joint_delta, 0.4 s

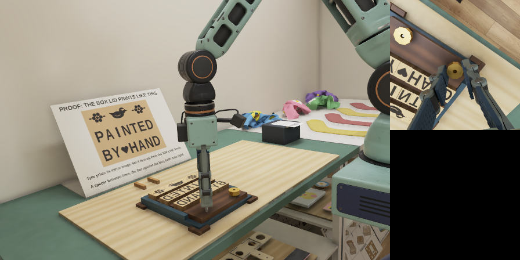R joints -2 27 43 122 -28 41 -164, 344 250 75, 1 1 -100, -75 67 0, 27. Torso joints 295. Base. Camera -134 728 379, 70 -68 -22, -71 -70 -8

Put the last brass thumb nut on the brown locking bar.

R506511507501482496515491 T499 B500500500
